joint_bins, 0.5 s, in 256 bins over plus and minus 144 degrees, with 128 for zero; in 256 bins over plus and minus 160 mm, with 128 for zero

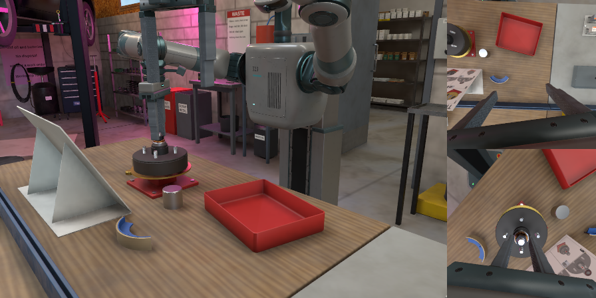R joints 105 22 -95 105 -77 87 -48, 550 -43 169, 0 -1 -100, 77 64 0, 40. L joints 122 34 -105 53 -71 108 -147, 709 380 378, 0 0 -100, -24 97 0, 128. Torso joints 643. Camera 1043 963 437, -57 -77 -28, -80 60 -2

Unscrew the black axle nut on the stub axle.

132 128 123 128 130 124 182 80 128 128 128 128 128 128 128 255 128
